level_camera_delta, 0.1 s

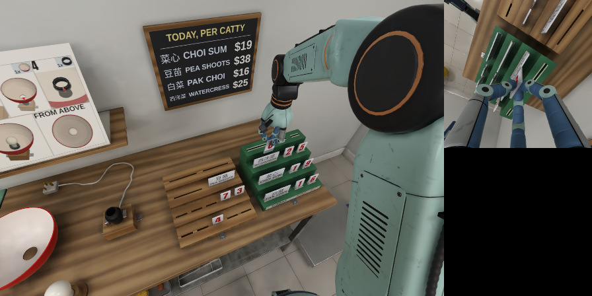R 171 487 474, 0 100 -1, -37 1 93, 0, tips 0 -11 146, 6 4 146, -5 4 146. Base. Head -10 48. Camera 1535, 0 74 67, 100 0 0

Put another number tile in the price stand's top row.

R542493538501500499508t500516491i481490487m519488485 E500501
